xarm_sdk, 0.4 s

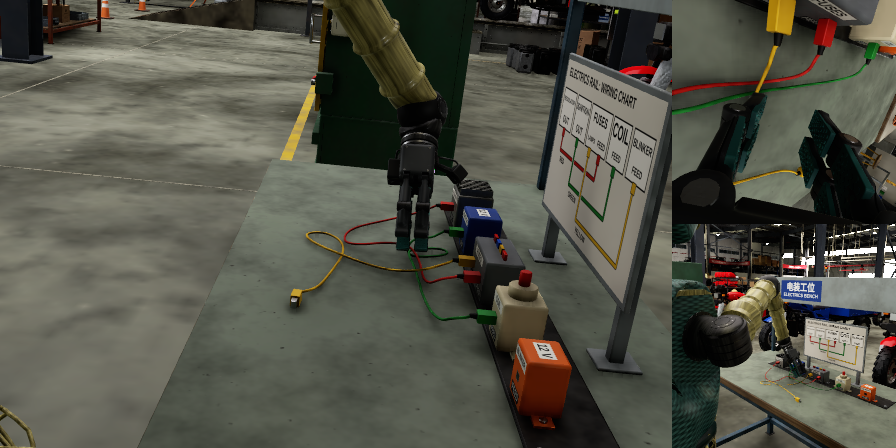R 834 -160 75, -26 -61 -75, -40 -64 65, 46. Camera 283 -1232 477, 34 88 -32, 94 -33 9
arm.set_servo_cartesian([833.9, -160.5, 74.5, 138.9, -4.4, -28.1])
arm.set_gripper_position(346)

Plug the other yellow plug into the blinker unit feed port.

arm.set_servo_cartesian([766.8, -160.9, 84.3, 157.8, -2.8, -53.9])
